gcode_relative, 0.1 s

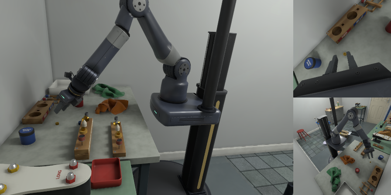R 620 65 884, 57 -27 -78, -51 -86 -8, 31. Base. Camera 430 864 1242, -23 -91 -35, -97 22 8

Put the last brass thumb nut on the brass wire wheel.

G91 G1 X2.5 Y-0.7 Z-5.5 A-1.1 B-0.1 C1.6 S30.8
